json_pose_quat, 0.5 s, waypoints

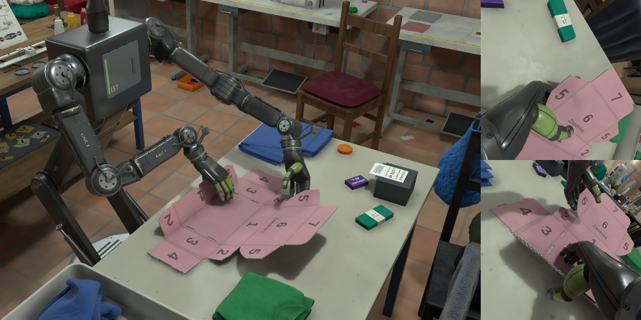R 411 50 17, -1 3 -100, 100 8 -1, 72, tips 15 4 125, 22 97 125, 4 87 124, -12 90 122, -28 91 109. L 668 81 92, 12 -95 -30, -55 -31 77, 65, tips 15 -10 125, 21 -90 125, 4 -89 125, -13 -87 121, -27 -85 109. Base. Camera 1168 -1151 1059, -41 73 -54, 87 50 2
{"right": {"position": [0.411, 0.050, 0.017], "rotation": [0.014, -0.679, -0.734, -0.005], "gripper": 0.072, "thumb": [0.015, 0.004, 0.125], "index": [0.022, 0.097, 0.125], "middle": [0.004, 0.087, 0.124], "ring": [-0.012, 0.090, 0.122], "little": [-0.028, 0.091, 0.109]}, "left": {"position": [0.668, 0.081, 0.092], "rotation": [0.551, 0.781, -0.200, 0.217], "gripper": 0.065, "thumb": [0.015, -0.010, 0.125], "index": [0.021, -0.090, 0.125], "middle": [0.004, -0.089, 0.125], "ring": [-0.013, -0.087, 0.121], "little": [-0.027, -0.085, 0.109]}, "base": [0.000, 0.000, 0.000]}

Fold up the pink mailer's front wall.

{"right": {"position": [0.408, 0.048, 0.000], "rotation": [0.033, -0.676, -0.736, 0.014], "gripper": 0.056, "thumb": [0.015, 0.016, 0.125], "index": [0.021, 0.090, 0.126], "middle": [0.004, 0.083, 0.125], "ring": [-0.012, 0.084, 0.122], "little": [-0.028, 0.086, 0.110]}, "left": {"position": [0.636, 0.091, 0.119], "rotation": [0.508, 0.740, -0.386, 0.215], "gripper": 0.044, "thumb": [0.015, -0.014, 0.124], "index": [0.021, -0.080, 0.125], "middle": [0.004, -0.080, 0.124], "ring": [-0.013, -0.080, 0.121], "little": [-0.027, -0.083, 0.109]}}
